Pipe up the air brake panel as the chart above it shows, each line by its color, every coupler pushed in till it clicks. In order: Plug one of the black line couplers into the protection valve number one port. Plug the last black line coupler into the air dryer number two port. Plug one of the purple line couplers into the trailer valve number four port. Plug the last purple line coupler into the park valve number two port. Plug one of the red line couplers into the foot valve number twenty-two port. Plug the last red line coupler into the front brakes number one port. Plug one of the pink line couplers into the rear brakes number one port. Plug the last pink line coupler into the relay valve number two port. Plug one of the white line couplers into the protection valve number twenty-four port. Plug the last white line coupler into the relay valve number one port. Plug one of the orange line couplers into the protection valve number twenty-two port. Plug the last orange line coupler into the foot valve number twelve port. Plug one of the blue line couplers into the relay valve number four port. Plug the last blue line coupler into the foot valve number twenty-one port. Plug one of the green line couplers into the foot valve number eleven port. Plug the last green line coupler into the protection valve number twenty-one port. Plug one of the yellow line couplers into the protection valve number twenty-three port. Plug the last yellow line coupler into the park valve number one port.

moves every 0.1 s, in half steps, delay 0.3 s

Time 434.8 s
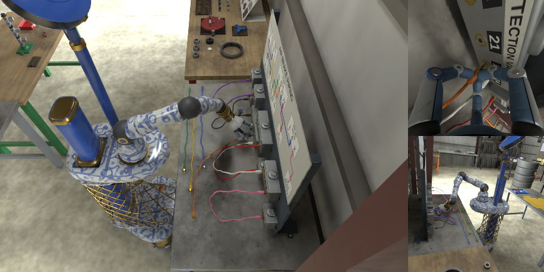C554 R555808471566568468532436430010t500486633i510505628m490509633e480713440

hold
Ri500500501
hold
hold
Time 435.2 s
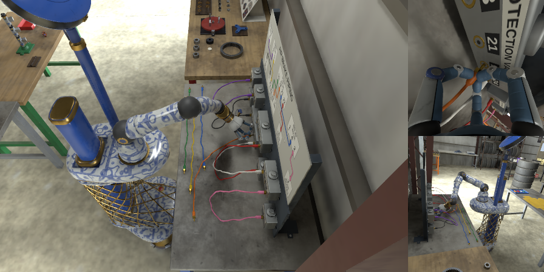C554 R555808472571564470530434431009t500486632i508504627m489509633e480712440

hold
hold
hold
R494500501499502503500
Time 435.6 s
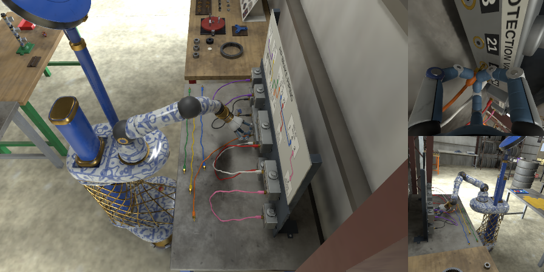C554 R555808472571564470530434431009t500487632i508504628m489509633e480712440

R482500499501504506500
R476502500501504508500m506494495
R480500498501504506500t500504497i501501501m505495496
R488500498500504504500
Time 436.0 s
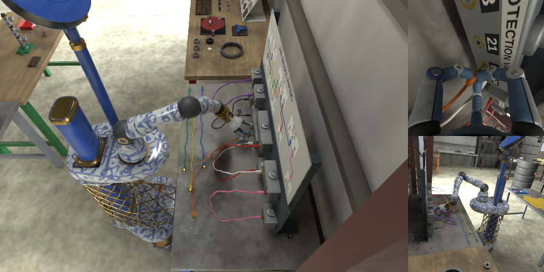C554 R554808472570565469531434431009t500487633i509504628m490509633e480711440

R496500500
hold
hold
R509498500499502498500
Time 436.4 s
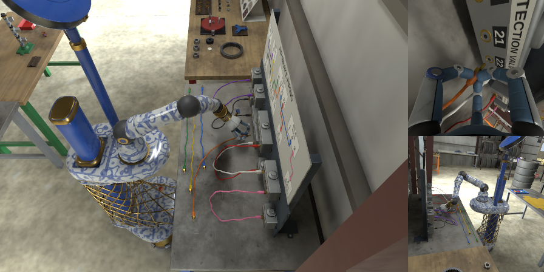C554 R551808472567567468531436430009t500487632i509505628m490510633e479711440

R516498502
R519498503499502498500
R514498503501502497500e504512500
R511500500
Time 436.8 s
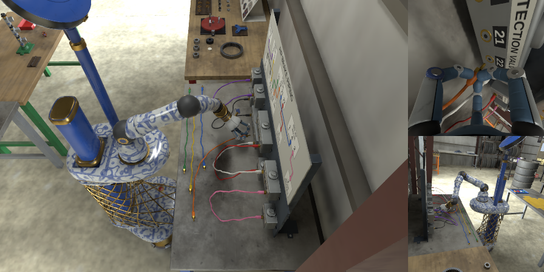C554 R552808472567567467530435430009t500487632i509505628m490510633e480711441

R507502495499500498500
R506504493
R507504495
R507502497
